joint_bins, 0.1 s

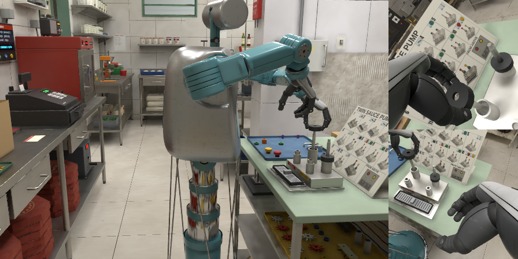R joints 96 107 -73 134 -63 77 -145, 258 -323 334, -35 43 -83, 94 13 -33, 40, tips 15 19 125, 21 74 125, 4 74 125. L joints 82 21 -85 110 46 -80 66, 460 -3 207, 1 2 -100, -92 39 0, 44, tips 15 -16 124, 24 -74 125, 6 -75 125. Torso joints 404. Base. Camera -53 -1414 529, 1 97 -23, 100 -1 0

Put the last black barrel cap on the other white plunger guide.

128 128 128 128 128 128 128 107 128 128 128 128 128 128 128 128 128 127 128 127 128 127 128 128 77 128 128 128 128 128 128 128 128 128 128 128 128 128
